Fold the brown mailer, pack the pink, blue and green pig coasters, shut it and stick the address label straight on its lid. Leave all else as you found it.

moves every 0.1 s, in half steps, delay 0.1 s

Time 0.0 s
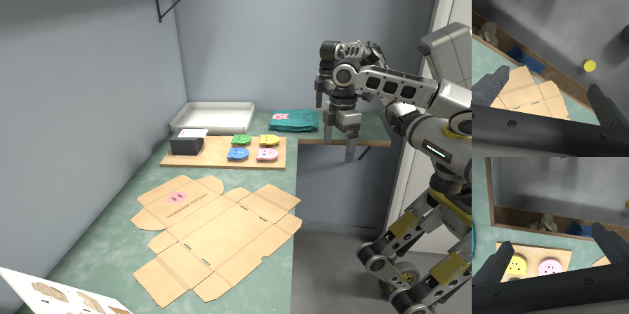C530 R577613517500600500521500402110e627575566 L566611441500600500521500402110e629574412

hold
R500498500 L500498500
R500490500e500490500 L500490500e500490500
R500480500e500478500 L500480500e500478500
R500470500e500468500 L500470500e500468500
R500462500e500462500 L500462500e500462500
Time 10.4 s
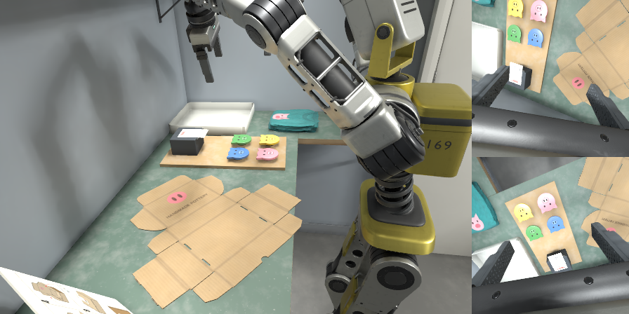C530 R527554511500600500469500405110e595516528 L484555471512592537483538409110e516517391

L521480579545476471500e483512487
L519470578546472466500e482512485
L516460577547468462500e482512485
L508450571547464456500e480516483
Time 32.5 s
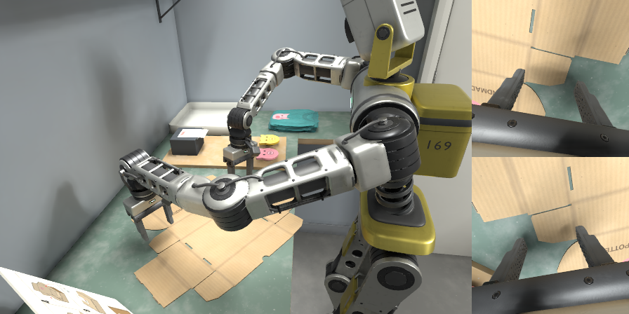C530 R496649467495600495428493431070e540567523 L439649412505600505428507431070e493591365

R496572499 L503572503e507522515
R496552499 L503552503
R496524495501498502500 L506526504
R493508490 L509508508
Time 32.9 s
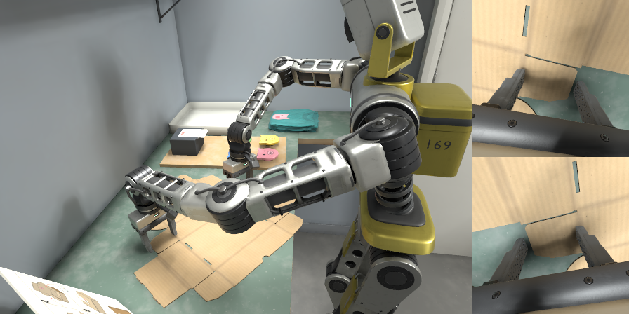C530 R496661467496600495428493431070e538574521 L440661412505600505428507431070e494595367

R491502490 L509502510
hold
hold
R494492496510500491500 L504492505492500509500
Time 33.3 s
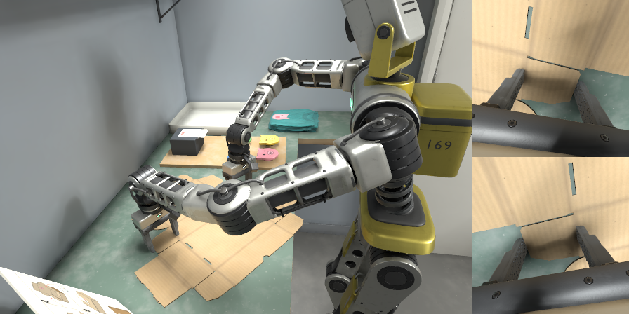C530 R495661466496600496428495431071e537575519 L441661413504600504428506431071e495596367

R492484494519500481500 L504484505481500521500
R491478492522500478500 L506478506478500524500
R493476492519500481500 L509478510481500519500
R491476490513500487500 L510478511487500513500
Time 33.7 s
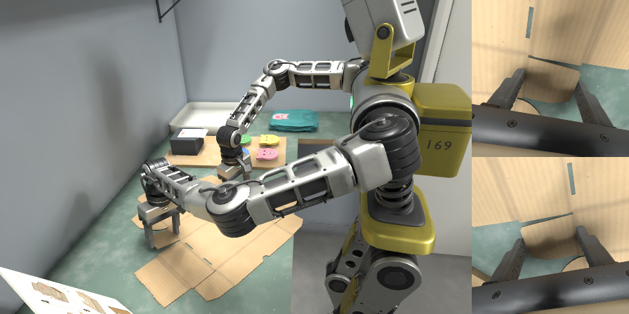C530 R494658465510599510429514431071e532574511 L441658413490599491429487431071e494595365

R490478489506500494500 L510480511492500507500
R491486490503500497500 L507488510
R494494494
hold
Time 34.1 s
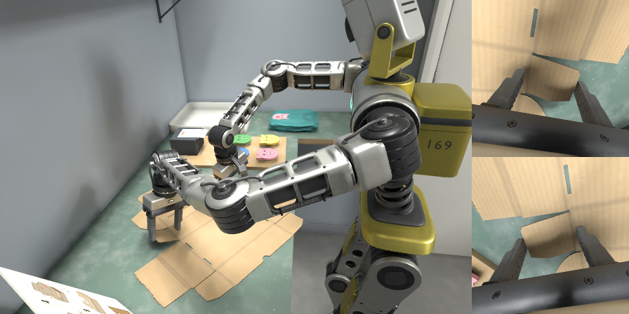C530 R493655464516597516430523433071e529573505 L442655414485598485430478432071e494593366

hold
R506510506487500513500 L494512496513502487500
R514520517476500524500e535494577 L485522486524502477500
R513528515471500528500 L487530487527500472500
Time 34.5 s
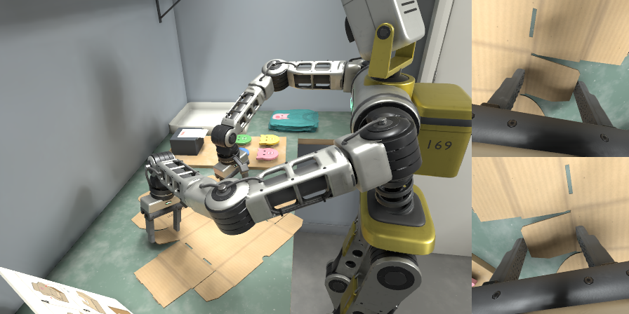C530 R494656465511599510429515431070e530573507 L441656413490599490429486431070e494594365

R506526504473500526500 L494526496526500475500
R499516496484500516500 L503516503516500484500
R494500494492500507500 L506500506506500494500
R493478490490500509500 L507478508510500491500
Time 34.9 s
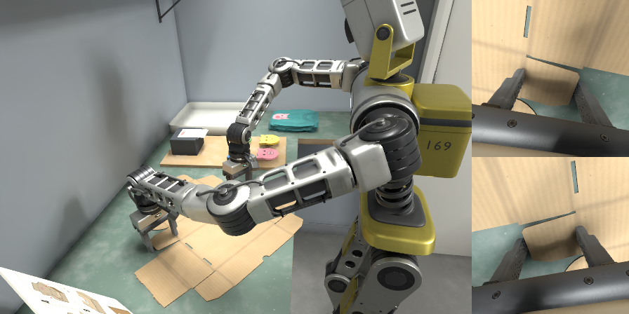C530 R495660466495600495428493431070e538575520 L440661413505600505428507431070e495596367

R493462492486500515496e520476529 L507460508516500484496
R489454491485500518500 L510454511516500484500
R486454488486500515488 L515456514514500485488
R482458483489500510500 L518462517511500488500
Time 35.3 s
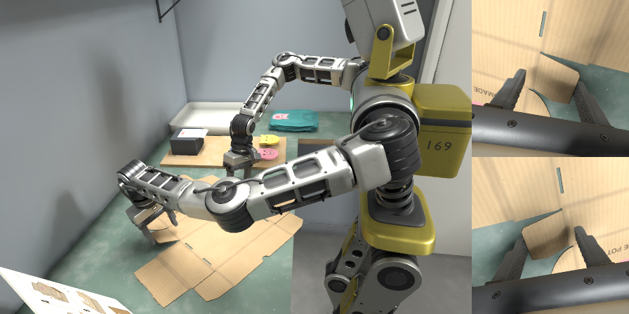C530 R493653464485598486429480432055e541571524 L442653415515598514430520432056e494594367

R479466480490500509486 L521466520508500491485e499488492
R472472473492500507500 L527472525506500494500e499490490
R469480470494500506490 L530480528506500494490
R469492468494500506500 L531492530508500491500
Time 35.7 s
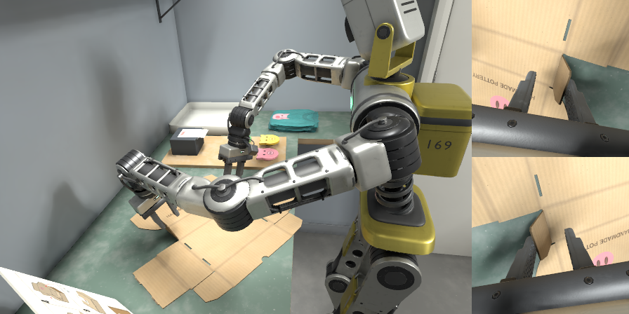C530 R488646459479596480431471434031e541569525 L447646419521596520431529434031e493592365

R469502470494500508500 L529500531508500491500
R469512468490500509500 L534510535510500491500
R466520465487500513500 L537520536511500488500
R467530469488500514500 L534532533512500486500
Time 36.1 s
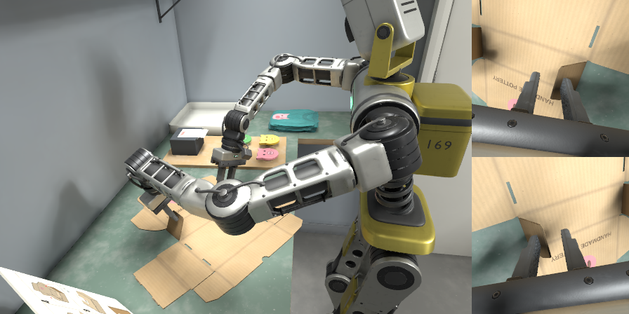C530 R481647453473593474433463436031e538571521 L454647426527593526433537436030e494594365

R472538473487500513500 L528538527513500487500
R479544480492500507500e493532483 L521544520508500493500
R485540486e489522478 L515540514
R497508499505500496500 L501508502496500506500
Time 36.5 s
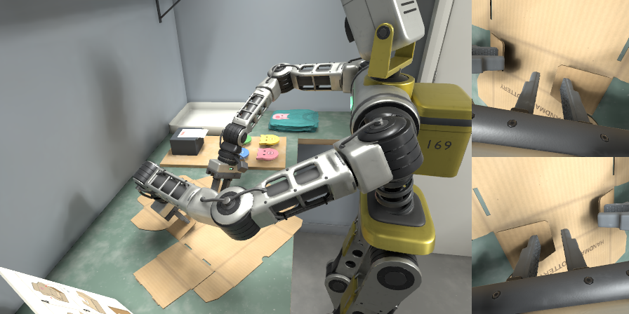C530 R476655447467589468436454438031e537579518 L460655432534588532436547439030e496600367

R509474510511500490500 L490474489489500512500
R521458520517500482500 L478456478481500519500
R530462528524500476495 L472464471476500523495
R534478535527500472500 L464478465474500525500
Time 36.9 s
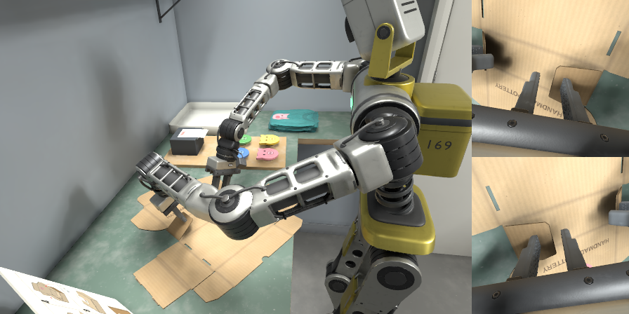C530 R479650450476594476432466435029e535575516 L457650429524594523432534435030e495598366

R535494537527500474497 L463494464475500527500
R529506531526502483500 L467506471483500526500
R521510525525502492497 L475510481491498524494
R517510522523500495500e488484476 L478512484497498522500
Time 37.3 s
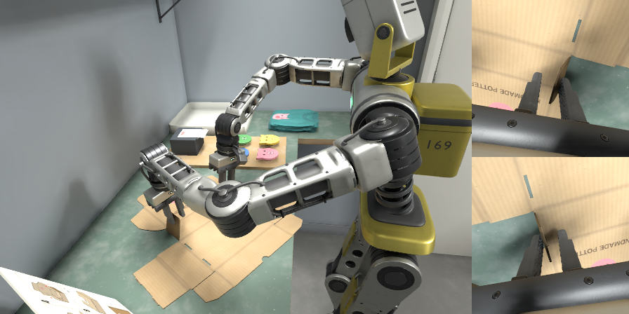C530 R485649457490599495428490431020e533570513 L450649422505599509428510431019e494594364

R513508521522500495500 L479510488499500521500
R506506513514500498500 L487506492499500515500
hold
hold
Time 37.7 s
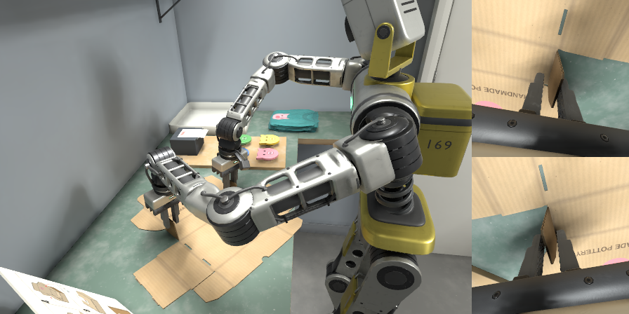C530 R487651460493599508428501430020e531568509 L446651420492599508428500431019e495595359

hold
R500500500500500500490 L500500500500500500491
hold
hold
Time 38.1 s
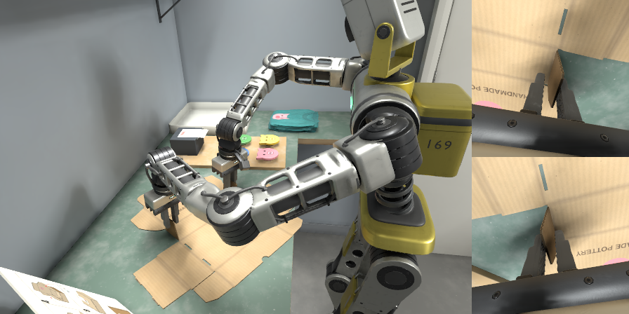C530 R487651460493599508428501430009e531568509 L446651420492599508428500430010e495595359

hold
R500500500500500500491 L500500500499500498490
hold
R502500499501500502500 L501500497501500502500
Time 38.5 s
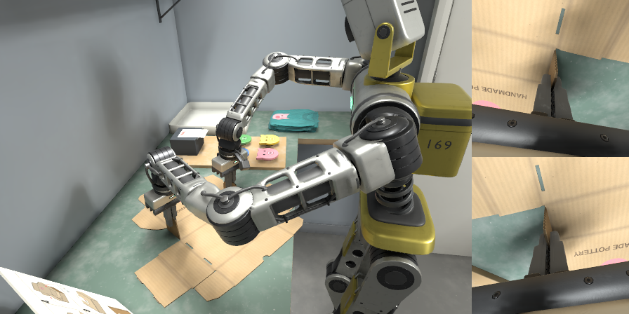C530 R487651460493599508428500430002e531568509 L446651420493599508428500431002e495595360

R503496501510498511500 L504496494510496511500
R501492502521494520500 L508494493519494521500
R500492506525490526500 L511492490523490526500e526508424
R497492511525488526500 L514494491523486526500
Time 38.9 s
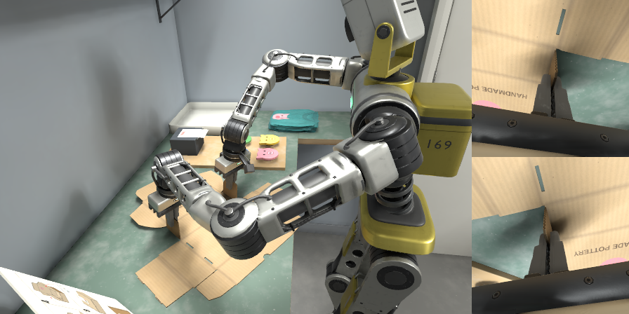C530 R487650460483597516430500429002e531565507 L448650419483597517430500429002e497596353

R497494516525486526500 L515494495523486526500
R495494516526486527500 L517496494524486528500
R497496516526486527500e493482471 L517496494524486528500
R499496515524486528500 L520498496522486529500
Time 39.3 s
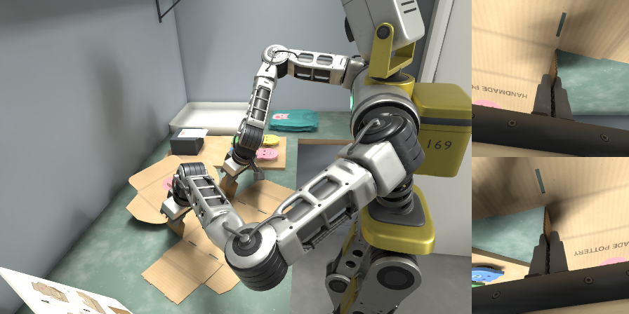C530 R487648463462588529438499422002e530561504 L451648418462587530438500422002e504598339

R499498515524486530500e493502477 L520500496520486529500
R499500515521488525500e495526497 L518500498517486526500
R490502516506490504500 L507502502503488503500
R481502521489494480500 L493504511487492479500
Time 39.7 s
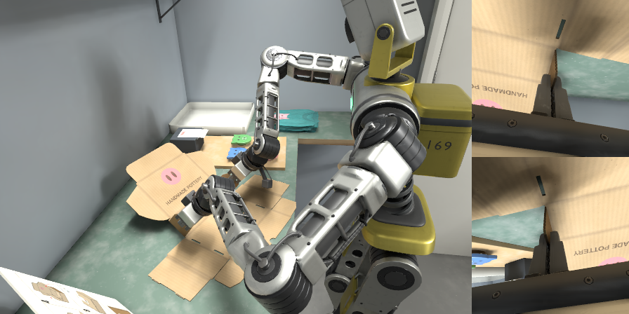C530 R486648465444575536446500416002e529562501 L455648417444574536446500416002e511602330

R478504522483496468500 L485504513479494467500
R480504517483498468526 L487506511481496466526
R490504507489498480500 L491504505487498479500
R497502503496500493500
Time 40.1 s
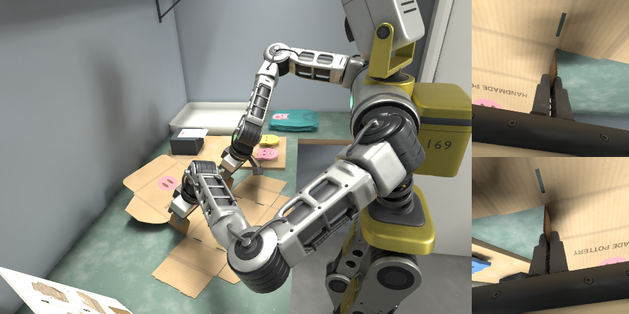C530 R482648469461589525448501415002e532561509 L453649420460589525448501414020e505601339

L500498500
hold
hold
L500500500
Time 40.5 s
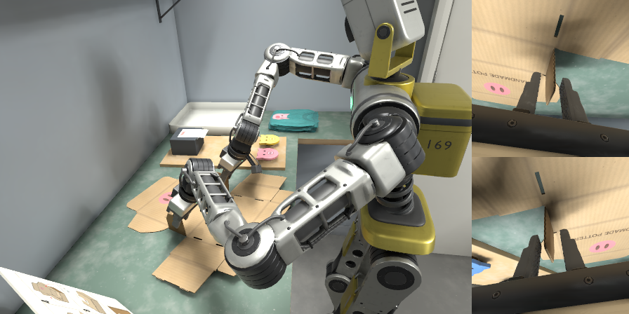C530 R482648469462589524448500415028e532561510 L452648420461589523448500414028e503600341

hold
hold
hold
hold
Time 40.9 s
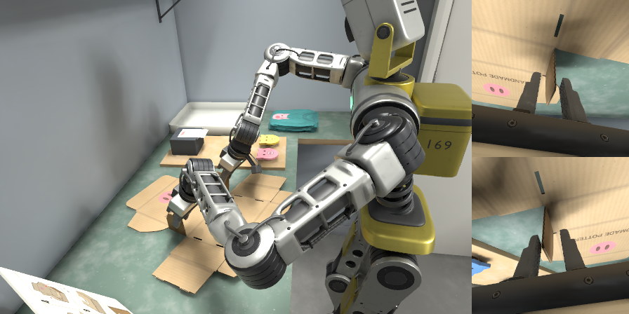C530 R482648469462589524448500415028e532561510 L452648420461589523448500414028e503600341

R518462492497500499500 L517462486499500498500
R540428487496500495514e518448515 L531428471498500492514
R557430501486500482500e535450543 L527430447491500480500
R567460520475498468527e550476570 L515460430484502463513
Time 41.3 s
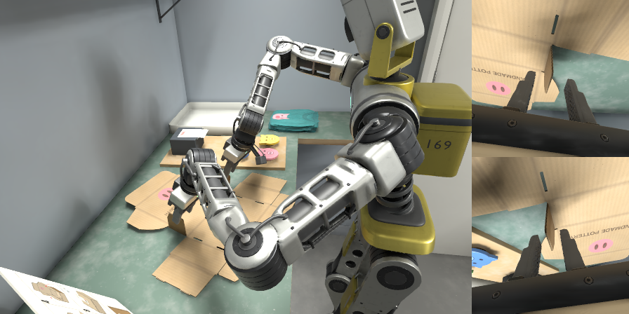C530 R488639467464591521448500414028e534556512 L457639416464591522448501414042e504597338

R570486536469498462500e558502582 L502486422481502454500
R572504542468498460536e562514581 L497502419482502451509
R575528545475498468500 L497526413485502461500
R576548547483500478506 L497546413490502474506
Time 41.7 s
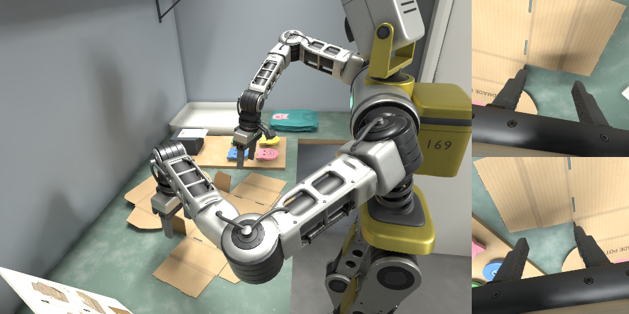C530 R503637475489599500449494414064e546554528 L457637399495599510448506415064e502591336

R575562543492500488500 L500564414494500487500
R564564536 L499566425
R540542521499500498500 L499544452
R515516508
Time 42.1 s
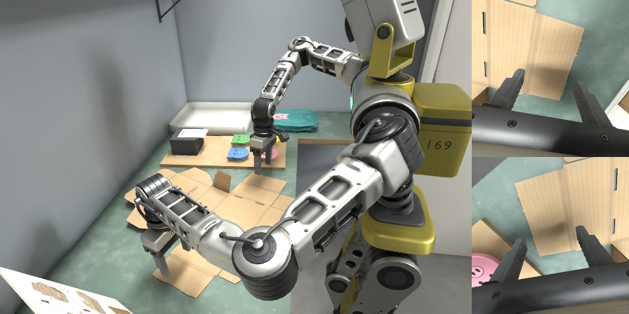C530 R518649483497600494449493415070e557562538 L456650382504600506448507415070e507592330

hold
hold
hold
hold
R501534497 L504534505e501506502
